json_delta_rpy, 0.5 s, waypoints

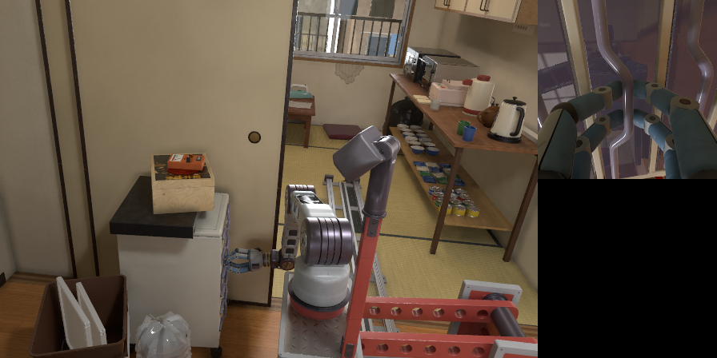R 657 -527 374, 99 8 -13, -13 -1 -99, 2, tips 18 -9 145, 18 9 146, -18 9 146, -18 -9 145. Base. Camera 428 1014 1469, 5 -91 -41, -99 -8 7

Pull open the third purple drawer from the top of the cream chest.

{"arm": {"position": {"x": -174.9, "y": -13.9, "z": -1.1}, "rotation": {"roll": 0.4, "pitch": 0.3, "yaw": 0.0}, "grip": 0.00, "thumb": {"thumb_x": 0.0, "thumb_y": 22.8, "thumb_z": -12.8}, "index": {"index_x": 0.0, "index_y": -34.5, "index_z": -23.5}, "middle": {"middle_x": 0.0, "middle_y": -34.4, "middle_z": -23.4}, "ring": {"ring_x": 0.0, "ring_y": 33.8, "ring_z": -21.9}}, "base": {"forward": 0.0, "left": -0.1, "turn_left": 0.0}}
